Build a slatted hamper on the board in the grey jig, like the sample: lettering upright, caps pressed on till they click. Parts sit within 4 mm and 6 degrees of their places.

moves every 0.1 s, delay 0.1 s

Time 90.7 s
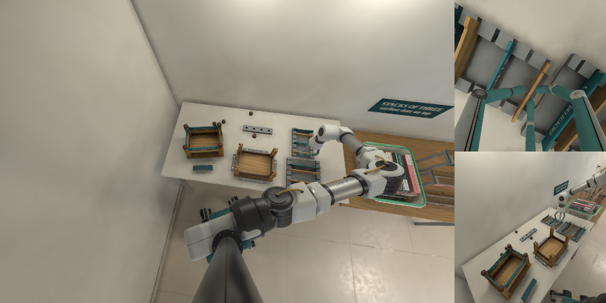C567 R634772362499600500485500401021t500483700i515508700m486509699e637647288

R497502498t500506500i495497500
Rt500506500i495497500m504498500
Rt500506500i495497500m504498500
Rt500501499i499499499m504497500
Rm504497500
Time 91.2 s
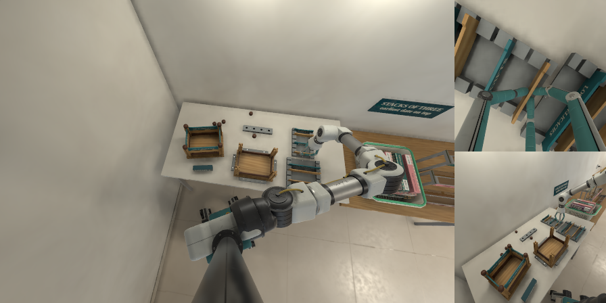C567 R633773362500600500485500401008t500490701i508506700m491506700e637647288

Rm505496500
Rt500505498i496497498m503497498
R499497499t500512496i488493496m509494495
R499492499t500518494i482489492m516489491
R499485498t500518493i483488492m518487491
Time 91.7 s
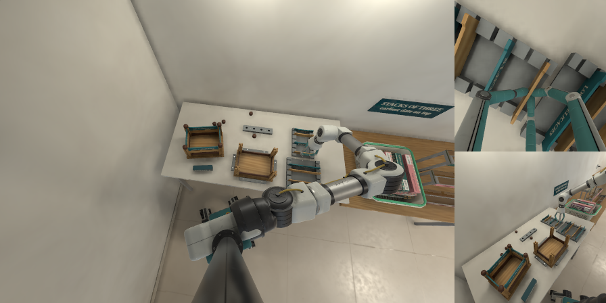C567 R633773362500600500485500401003t500490699i505505698m495505699e637647288

R496476497i485487492
R491470495500499500500m517486491
R477464490500492500500t500516494
R462460484500483500500
R451457479500470500500
